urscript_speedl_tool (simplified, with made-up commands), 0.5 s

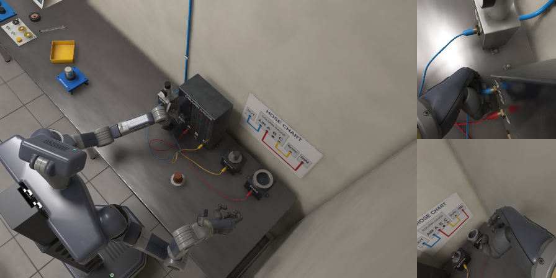R 209 1212 353, 31 50 81, 94 0 -35, 10, tips 17 29 106, 17 65 108, 7 44 74, -10 40 66, -21 39 59. L -2 1576 911, 74 68 -5, 55 -64 -54, 4, tips 16 -33 106, 18 -60 108, 6 -45 62, -11 -43 56, -23 -41 51. Base. Camera 1607, 9 88 47, 99 -10 0

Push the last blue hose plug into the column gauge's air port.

right: speedl(in_tool([0.000, 0.000, -0.001, 0.00, 0.00, 0.00]), a=5)
right: rq_move(228)
right: set_thumb([0.000, 0.000, 0.000])
right: set_index([0.000, 0.000, 0.000])
right: set_middle([0.000, 0.000, 0.000])
right: set_ring([0.000, 0.000, 0.000])
right: set_little([0.000, 0.000, 0.000])
left: speedl(in_tool([-0.001, 0.001, -0.001, 0.00, 0.00, 0.00]), a=5)
left: rq_move(226)
left: set_thumb([0.001, 0.007, -0.001])
left: set_index([-0.002, -0.010, -0.001])
left: set_middle([0.000, 0.002, 0.017])
left: set_ring([0.000, 0.005, 0.014])
left: set_little([0.001, 0.003, 0.009])
set_base([-0.001, 0.000, 0.000])
